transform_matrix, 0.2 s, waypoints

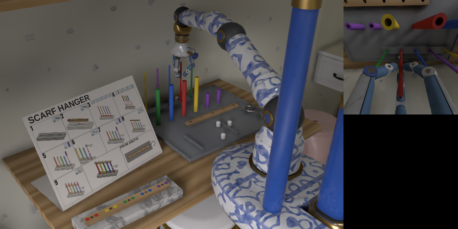R 699 -124 155, 5 -1 -100, 51 86 2, 16, tips 0 -17 146, 13 8 146, -13 8 146. Base. Camera -531 822 834, 70 -51 -49, -59 -81 0
matrix: -0.858 0.512 0.054 0.699 0.512 0.859 -0.010 -0.124 -0.052 0.019 -0.998 0.155; gripper: 0.016; thumb: 0.000 -0.017 0.146; index: 0.013 0.008 0.146; middle: -0.013 0.008 0.146
base: 0.000 0.000 0.000

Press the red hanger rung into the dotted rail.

matrix: -0.857 0.513 0.043 0.699 0.513 0.858 -0.008 -0.124 -0.041 0.015 -0.999 0.134; gripper: 0.010; thumb: 0.000 -0.016 0.146; index: 0.012 0.008 0.146; middle: -0.013 0.008 0.147
